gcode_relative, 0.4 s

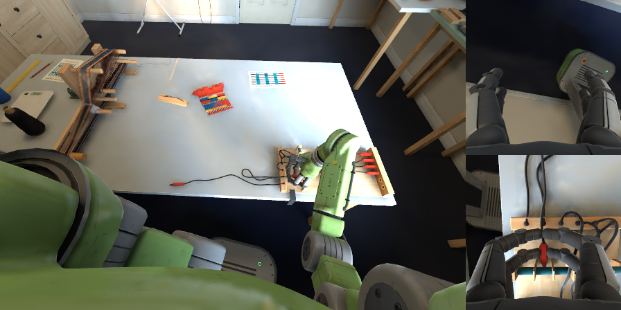R 456 -138 773, -7 35 -93, 98 20 1, 0, tips 18 -8 130, 18 6 129, -18 12 132, -18 -11 132. L 95 498 821, 0 0 -100, 37 -93 0, 126, tips 18 74 147, 18 -74 147, -18 -74 147, -18 74 147. Base. Camera 97 16 1470, 50 12 -86, 23 -97 0

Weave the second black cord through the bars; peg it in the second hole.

T1 G91 G1 X1.4 Y-7.7 Z-15.9 A-15.4 B-2.6 C-0.2 S0.0
T1 M100 (thumb) 0.0 2.6 -2.1
T1 M100 (index) 0.0 -3.5 -2.0
T1 M100 (middle) 0.0 -4.0 -2.0
T1 M100 (ring) 0.0 3.0 -2.0
